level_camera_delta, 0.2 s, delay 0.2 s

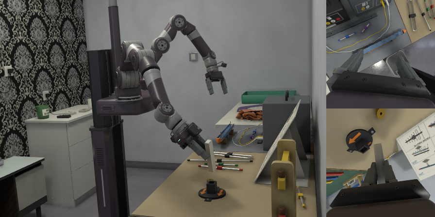R 140 393 1365, 68 69 -26, 59 -31 74, 23. L 303 269 2196, 16 91 -39, -84 -9 -54, 94. Base. Camera 535, -1 16 99, 100 6 0

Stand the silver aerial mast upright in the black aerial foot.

R494504468469471510477 L500500500
